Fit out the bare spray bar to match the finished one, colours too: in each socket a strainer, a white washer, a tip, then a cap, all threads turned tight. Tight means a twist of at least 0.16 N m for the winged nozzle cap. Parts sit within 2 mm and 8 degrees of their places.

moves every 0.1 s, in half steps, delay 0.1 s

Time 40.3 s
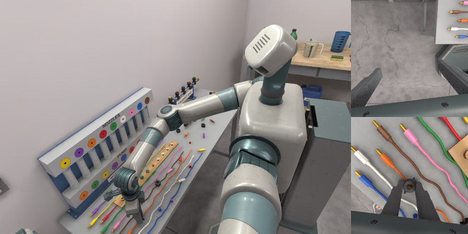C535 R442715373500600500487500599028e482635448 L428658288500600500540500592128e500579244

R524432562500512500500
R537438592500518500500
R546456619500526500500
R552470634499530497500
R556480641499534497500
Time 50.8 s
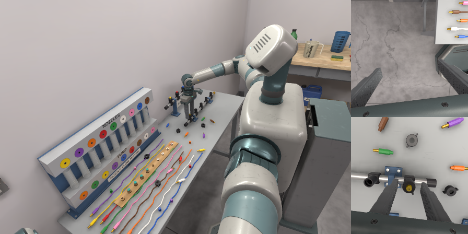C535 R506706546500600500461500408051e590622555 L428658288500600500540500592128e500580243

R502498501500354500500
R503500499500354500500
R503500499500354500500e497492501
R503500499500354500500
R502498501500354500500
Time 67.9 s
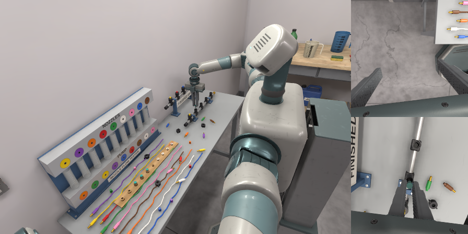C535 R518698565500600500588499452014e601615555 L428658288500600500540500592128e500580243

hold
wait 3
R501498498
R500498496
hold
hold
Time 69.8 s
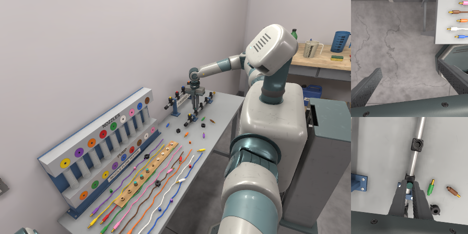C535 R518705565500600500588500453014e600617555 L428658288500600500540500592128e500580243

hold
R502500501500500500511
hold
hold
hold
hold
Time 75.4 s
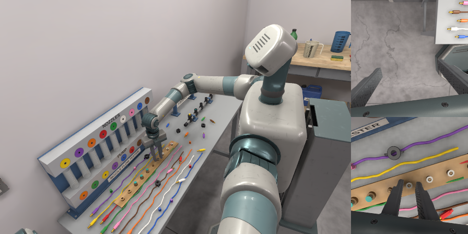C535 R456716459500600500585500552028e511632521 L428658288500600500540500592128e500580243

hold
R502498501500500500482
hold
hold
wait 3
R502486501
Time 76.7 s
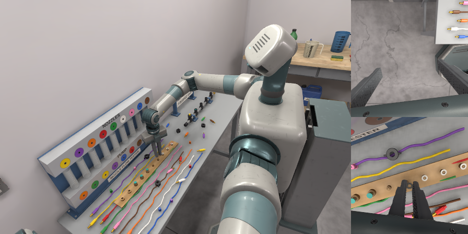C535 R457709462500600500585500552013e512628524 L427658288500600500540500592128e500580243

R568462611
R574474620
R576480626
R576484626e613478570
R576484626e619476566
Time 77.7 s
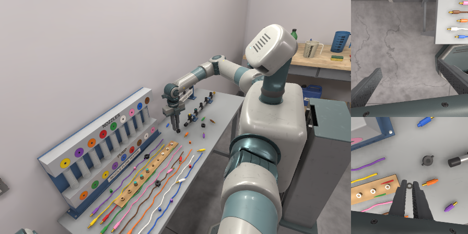C535 R484700508500600500585500552013e554619550 L428658288500600500540500592128e500580243

R578486627
R578486627
R576486626
R575486628
R576486626
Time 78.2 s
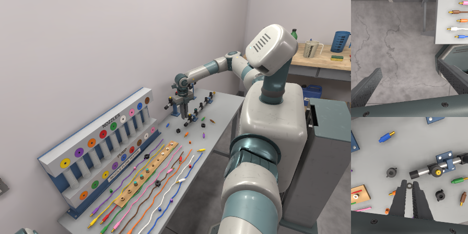C535 R500697535500600500585500552013e582616555 L428658288500600500540500592128e500580243

R576486626
R574488625
R572492620e570486497
R564502605
R552512583
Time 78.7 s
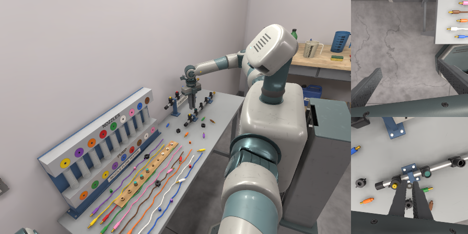C535 R514696559500600499585500552013e598614555 L428658288500600500540500592128e500580243

R535522554
R518524528
R508518510
R503510503
hold
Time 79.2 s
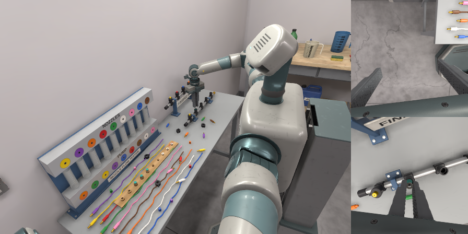C535 R518700566500600500585500552013e601614555 L428658288500600500540500592128e499580243

hold
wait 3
R502498496
hold
R502498496
hold
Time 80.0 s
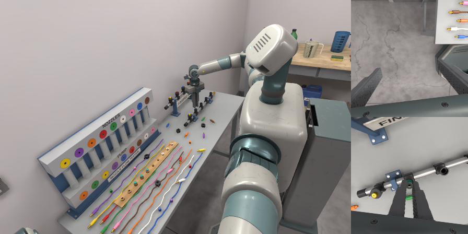C535 R518700566500600500585500552013e601615555 L428658288500600500540500592128e500580243

hold
R501506498
R500514500
R500520500
R500522500
R503520499
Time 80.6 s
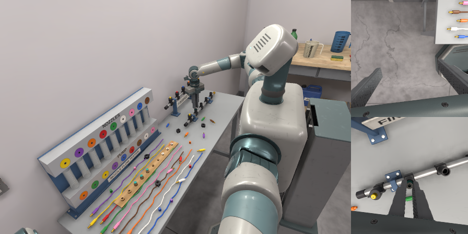C535 R518702566501600500585500552013e600615555 L428658288500600500540500592128e500580243

R503516499
R503510499
hold
hold
hold
R503500499500500500512
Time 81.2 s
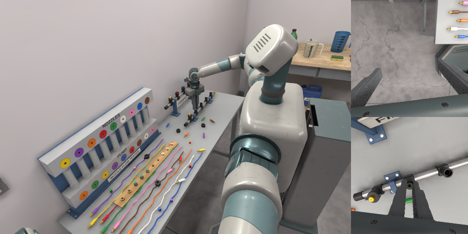C535 R518705565500600500585500552013e600616555 L428658288500600500540500592128e500580243

hold
hold
hold
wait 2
R501484498
R499468493
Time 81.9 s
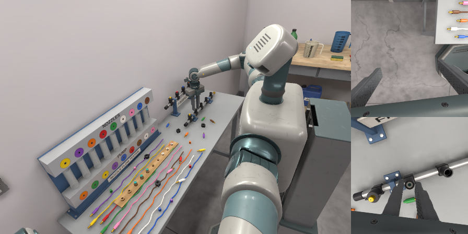C535 R518705565501600500585499552025e600616555 L428658288500600500540500592128e500580243

R496452470
R494448442
R490458407
R486474383
R483490366
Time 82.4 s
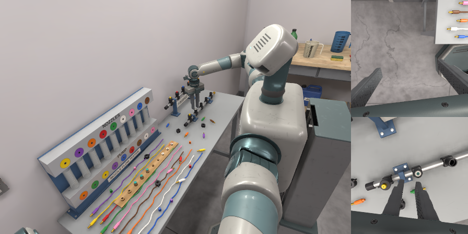C535 R517697556500600500585500552025e601614555 L428658288500600500540500592128e500580243

R482498359e463502505
R483504356e447500504
R483506356
R484506354
R484506354
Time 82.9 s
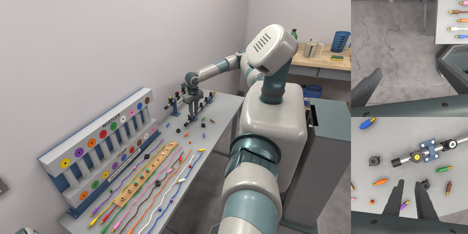C535 R512697526500600501585499552025e590615556 L428658288500600500540500592128e499580243

R484506354
R483506356
R483506356e387520487
R483506356e375520479
R484506354e369520474
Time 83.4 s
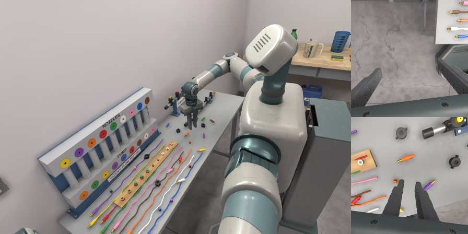C535 R509699500501600501585499552025e575618555 L428658288500600500540500592128e500580243

R483506356e359526461
R483506356e355524452
R483506356
R483508356
R483510356
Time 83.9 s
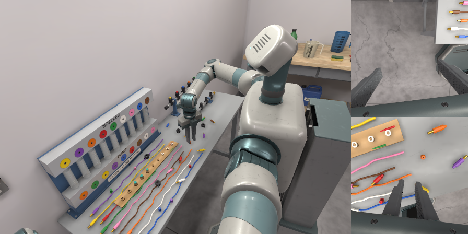C535 R504700469501600501585499552025e541624544 L428658288500600500540500592128e500580243

R485522361
R487534371
R489548400
R494558431
R497554463
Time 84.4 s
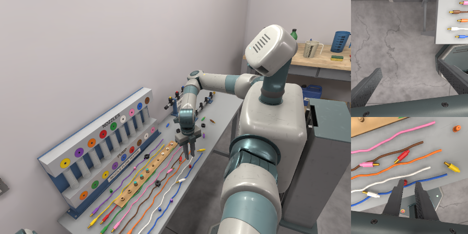C535 R501707446501600501585499552025e519634528 L427658288500600500540500592128e500580243

R501544483
R503526495
hold
hold
hold
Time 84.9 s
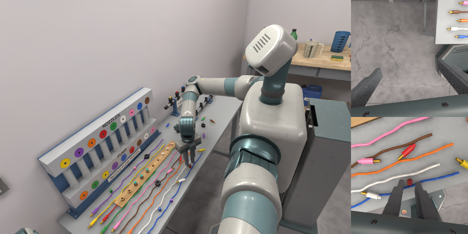C535 R501713444501600500585499552025e518639526 L428658288500600500540500592128e500580243

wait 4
R504498502
hold
hold
R503506503e500498500
R503514503e502502501
R503522503
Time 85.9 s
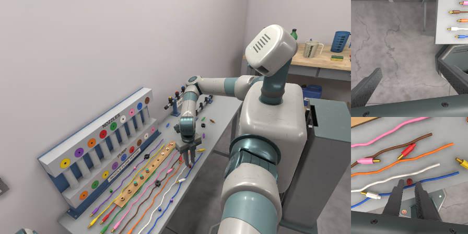C535 R501714444501600500585499552025e519639527 L428658288500600500540500592128e500580243

R502524501
R502524501
R503520499
hold
R502506501
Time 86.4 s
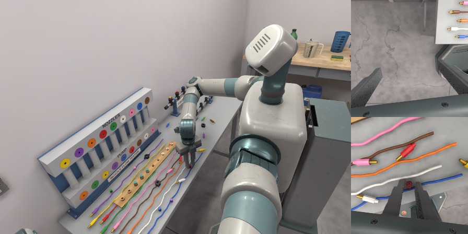C535 R501718444501600500585499552025e519641526 L428658288500600500540500592128e500580243

hold
R502500501499500502483
hold
hold
hold
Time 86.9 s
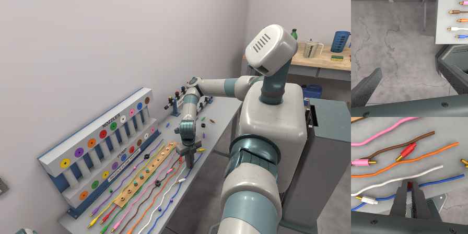C535 R501719444500600500585500552011e520642526 L428658288500600500540500592128e500580243

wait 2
R504486502
R503470503
R505450513
R506436529
R513434563
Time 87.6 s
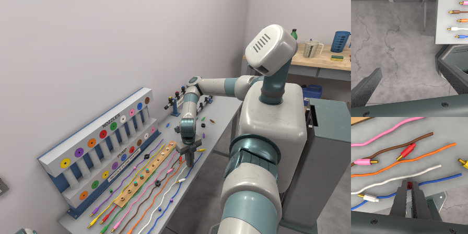C535 R501715444500600500585500552011e520639527 L428658288500600500540500592128e500580243

R515440595
R521454622
R522468638e628444586
R524476643
R523480645
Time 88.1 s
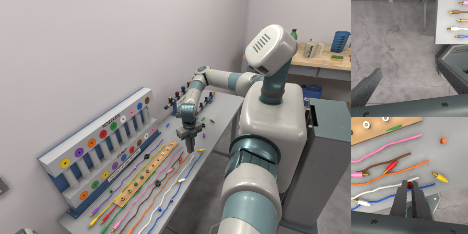C535 R503705462500600500585500552011e535629541 L428658288500600500540500592128e500580243

R523482645
R523484645
R522484647
R522484647e629468527
R522484647e621466521
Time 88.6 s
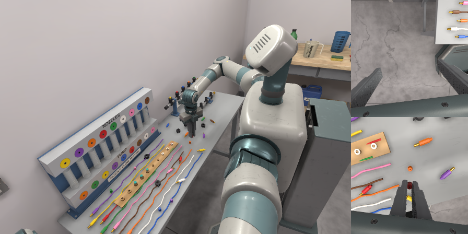C535 R507702490500600499585500552011e564621553 L428658288500600500540500592128e500580243

R523484645
R525484646
R523482645
R523482645
R522484647
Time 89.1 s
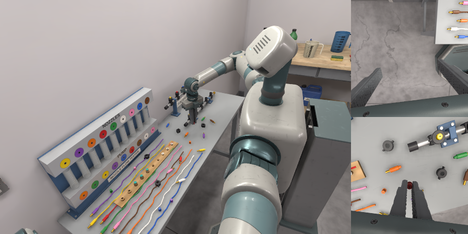C535 R511699519500600499585500552011e587616556 L428658288500600500540500592128e500581243

R522484647503500499500e556484497
R523484645
R524486643
R524492639
R521502622
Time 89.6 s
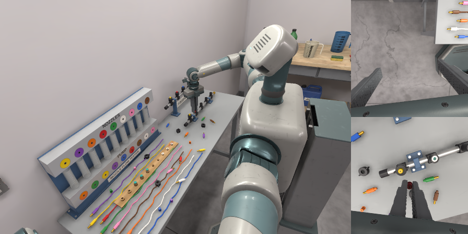C535 R515696547500600499585500552011e599613555 L428658288500600500540500592128e500580243

R517512596
R511520562
R506522534
R503518512
hold
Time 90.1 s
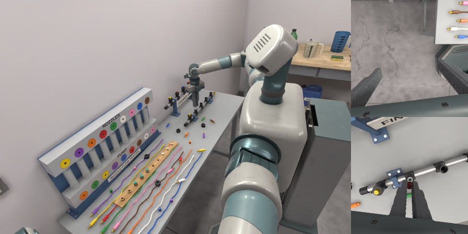C535 R518698565501600500585500552011e601614555 L428658288500600500540500592128e500580243

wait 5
R501498498
hold
hold
R501508498
R501516498
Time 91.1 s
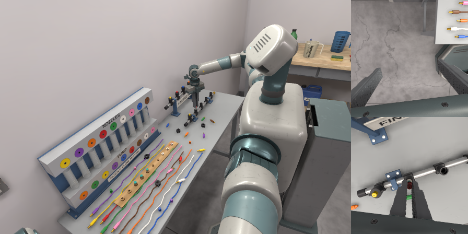C535 R518700566500600500585499552011e601615555 L428658288500600500540500592128e500580243

R501522498
R501522498
hold
R503508499
hold
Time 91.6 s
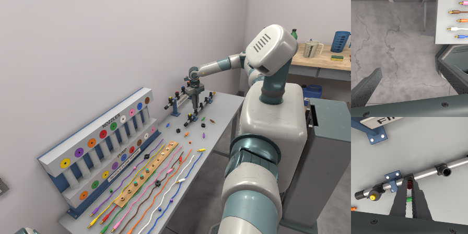C535 R518703565501600500585499552011e600615555 L428658288500600500540500592128e500580243

hold
hold
R501500498500500500512
hold
hold
R502498501
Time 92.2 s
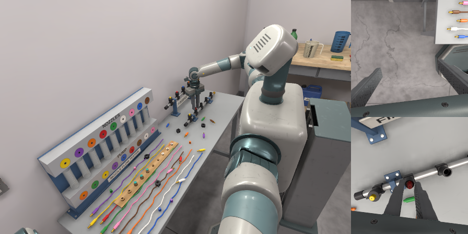C535 R518704565501600500585499552023e600616555 L428658288500600500540500592128e500580243

hold
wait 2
R501484498
R500472496
R496460485
R490458469
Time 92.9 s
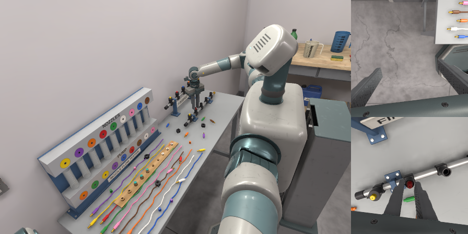C535 R518702565501600500585499552023e600615555 L428658288500600500540500592128e500580243

R476466438
R465478409500500500503e465496504
R455492384e449496505
R450500371500502500500
R449504364
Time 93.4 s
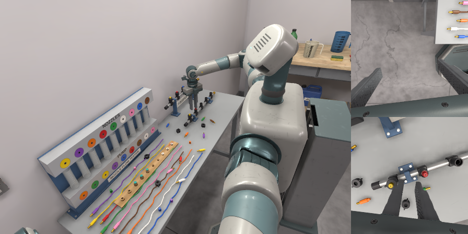C535 R512697551500600501585499552026e594614555 L428658288500600500540500592128e499580243

R448506361
R448508359497502501500
R448508361497504501505
R446508360e392512490
R446508360497504501503e382512483
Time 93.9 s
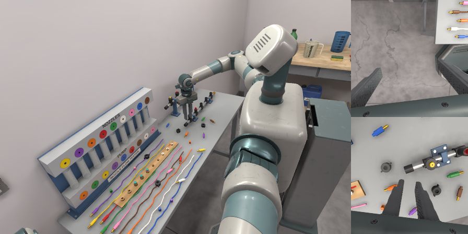C535 R501698524500600501586499551031e576617555 L428658288500600500540500592128e500580243

R446508360e378508479
R448508361500504500503
R447506363
R447506363500504500500
R448506361
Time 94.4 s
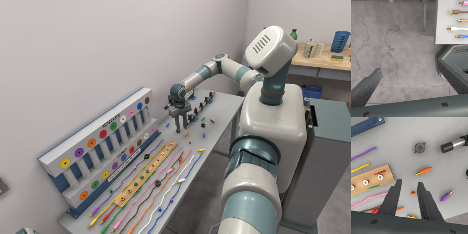C535 R490700497501600501587499549036e551619549 L428658288500600500540500592128e500580243

R448508361497504501505
R449508362
R447508363e373518421
R447508363499502502500
R447508363499504502503
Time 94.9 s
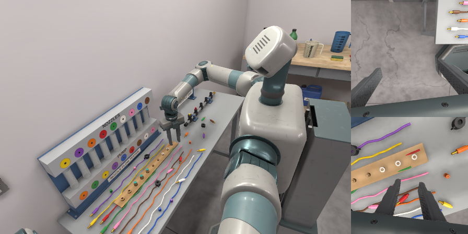C535 R479702470501600500588499547041e526623536 L428658288500600500540500592128e500580243

R448508361
R448508361
R448506361499502502500
R449508364
R449512364499504502500
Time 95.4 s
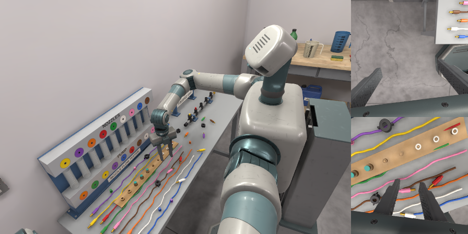C535 R468704443500600501589499545044e504627515 L428658288500600500540500592128e500580243

R452520370500502500503
R460532391
R470542418499502502500
R482542452
R493536477
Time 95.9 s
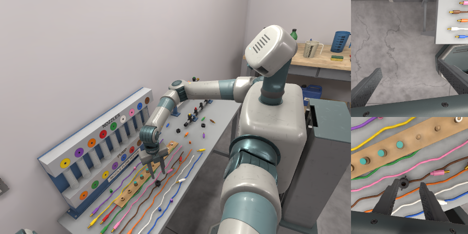C535 R459709421501600501590499544047e493632496 L427658288500600500540500592128e500580243

R499524493
hold
hold
hold
hold
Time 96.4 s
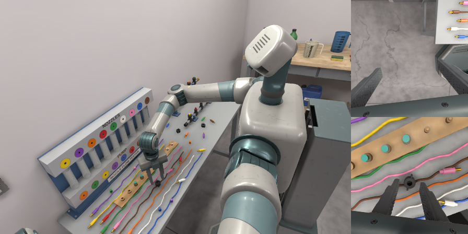C535 R458714419500600500590500543047e493634495 L428658288500600500540500592128e500580243

hold
hold
hold
hold
R503498503
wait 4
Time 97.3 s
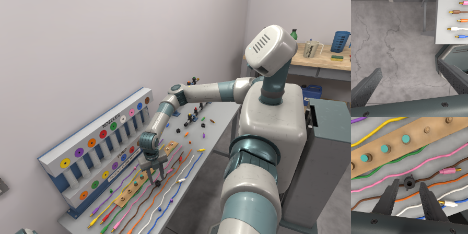C535 R458714419500600500590500543047e493634496 L428658288500600500540500592128e500580243

R502506501
R503514499
R503520499
R504522500
R504522502
R502518501
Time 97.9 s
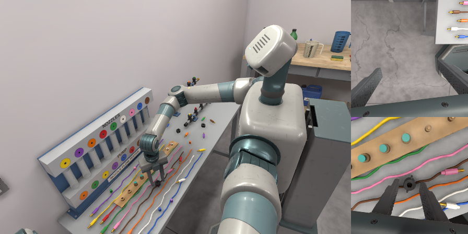C535 R458717419500600500590500543047e494636495 L428658288500600500540500592128e500580243

R502512501
hold
hold
R502498501500500500471
hold
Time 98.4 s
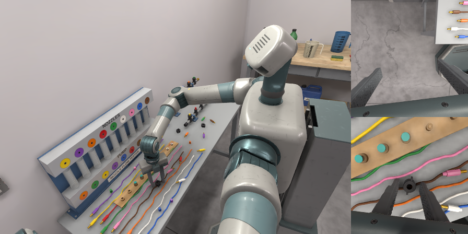C535 R458719419500600500590500543044e494638495 L428658288500600500540500592128e500580243

hold
hold
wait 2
R504486502
R503470503
R508450512
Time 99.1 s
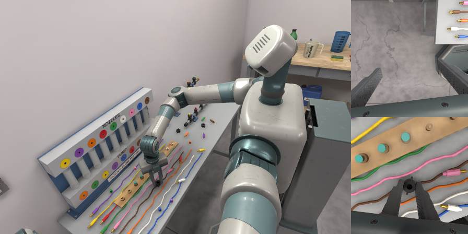C535 R458718419500600500590500543028e494637495 L428658288500600500540500592128e500580243

R513434528500502500500
R526432558498506499500
R538438590498510499500e540452585
R548454615500514500500e559460605
R555468629501516498500
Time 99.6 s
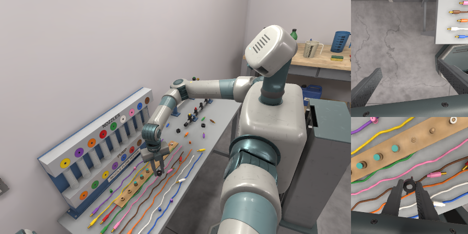C535 R463706430500600500592500539028e499629508 L428658288500600500540500592128e500580243

R559478635501520498500
R560482636501520498500
R560484636501522498500
R560486638501524498500
R560486638500526500500
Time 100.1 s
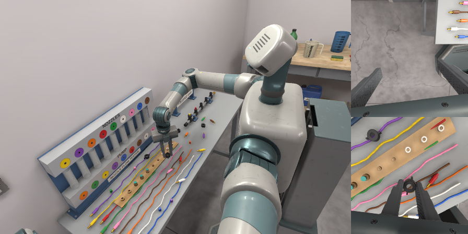C535 R472703454500600500596500528028e514626525 L428658288500600500540500592128e500580243

R560486638500526500500
R560484638500526500500
R558484637501526498500e623476572
R558484637501528498500e624474564
R558486637503528499500
